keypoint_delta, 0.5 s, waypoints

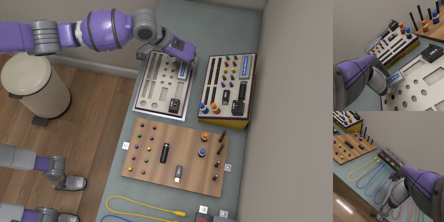R -215 785 -58, -10 99 0, 99 10 -7, 96, tips 15 -12 123, 21 106 124, 4 106 125, -13 107 122. L 45 890 519, 10 99 6, -97 8 23, 14, tips 15 -26 124, 15 -66 125, 7 -45 63, -10 -42 56. Base. Camera 914, -1 93 37, 100 2 0

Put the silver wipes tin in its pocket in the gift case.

R500500500 L515503510492499479464504486t501488496i502513497m500500500r500500500
